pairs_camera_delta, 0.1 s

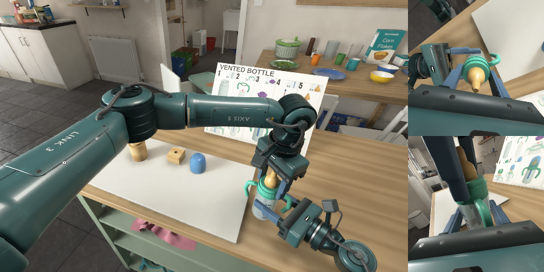R 170 167 531, -64 -40 65, 76 -40 51, 59. L 171 123 496, 0 79 61, -44 -55 71, 59. Base. Head 16 38. Camera 531, 0 -78 -62

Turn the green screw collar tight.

R: position x=+0 y=+3 z=+2 rotation rx=-0.4 ry=-0.5 rz=-1.1 grip=-12 | L: position x=+0 y=+0 z=+0 rotation rx=+0.0 ry=+0.8 rz=+0.6 grip=+13
